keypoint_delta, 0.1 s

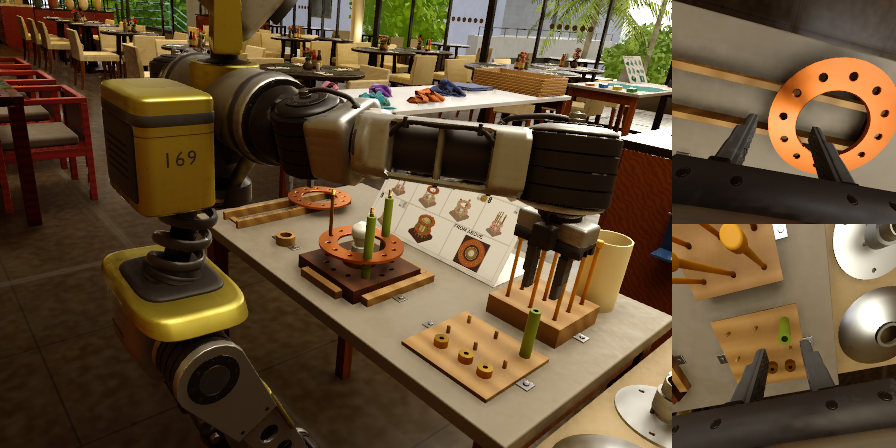R 361 391 740, 0 100 0, 63 0 -78, 38. L -69 463 1388, 0 100 0, 78 0 63, 61. Base. Camera 1297, 3 38 92, 100 -7 0

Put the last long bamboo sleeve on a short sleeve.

R501512499500500500500500500 L500500500500500500500500500 B500500500
